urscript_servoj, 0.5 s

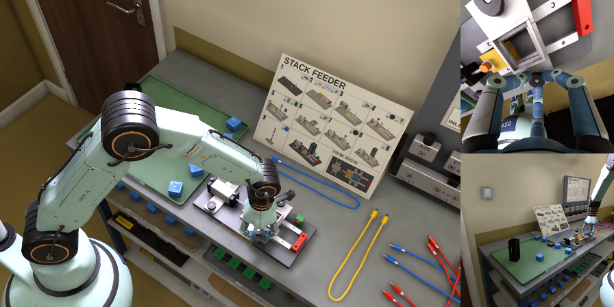R joints 44 29 105 6 43 99, 344 -341 974, 0 0 -100, -85 -53 0, 19, tips 0 -18 146, 16 8 146, -13 10 146. Torso joints 310. Base. Camera -181 -621 2104, 49 35 -80, 57 -82 -1
servoj([0.7760, 0.4993, 1.8353, 0.1005, 0.7457, 1.7363])
rq_move(220)
set_thumb([0.000, -0.018, 0.146])
set_index([0.016, 0.008, 0.146])
set_middle([-0.013, 0.010, 0.146])
set_torso([0.310])
set_base([0.000, 0.000, 0.0000])

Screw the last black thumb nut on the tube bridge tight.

servoj([0.7762, 0.4947, 1.8356, 0.0986, 0.7427, 1.6936])
rq_move(203)
set_thumb([0.000, -0.024, 0.146])
set_index([0.021, 0.010, 0.146])
set_middle([-0.017, 0.013, 0.146])
